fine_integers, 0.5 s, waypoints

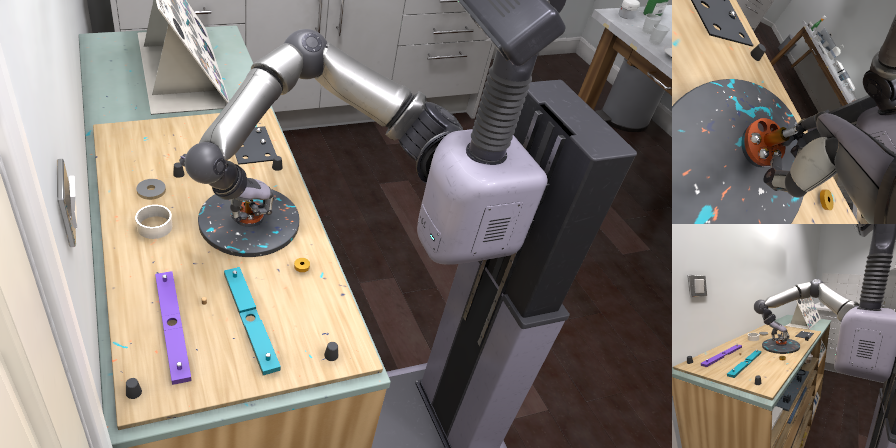R 416 -170 41, 0 0 -100, -95 -31 0, 10, tips 14 23 90, 14 55 92, 6 37 61, -8 34 55. Base. Camera 615 756 898, -28 -69 -67, -95 30 9
41592,-16989,4072,-25430,18423,41,1013,1435,2339,9028,1445,5548,9184,561,3676,6145,-823,3366,5509,0,0,0

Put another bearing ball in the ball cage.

40729,-19957,9077,-25239,18713,0,1167,1439,2210,9033,1449,5647,9183,562,3671,6207,-824,3363,5553,-4,-3,0
